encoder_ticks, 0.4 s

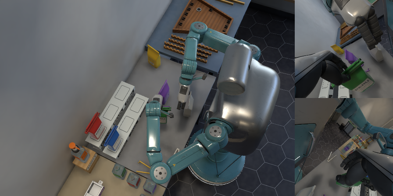R joints 96 12 -76 120 88 -67 13, 283 92 283, 0 0 -100, -10 100 0, 28, tips 15 25 124, 21 68 125, 4 68 125. L joints 81 62 -62 127 95 -69 -3, 393 164 265, -1 0 -100, -39 92 1, 11, tips 15 -33 124, 22 -59 126, 4 -60 125. Torso joints 316. Base. Camera 88 721 1641, 25 -38 -89, -89 -45 -6
3136,2188,1183,3409,3046,1291,2195,28,15,25,124,21,68,125,4,68,125,2971,2748,1347,3498,3126,1258,2019,11,15,-33,124,22,-59,126,4,-60,125,316,0,0,2048

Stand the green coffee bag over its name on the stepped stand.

3136,2188,1183,3410,3046,1291,2195,28,15,25,124,21,69,125,4,68,125,3090,2623,1350,3353,3055,1157,2205,0,17,-50,119,21,-48,122,4,-54,123,316,0,0,2048
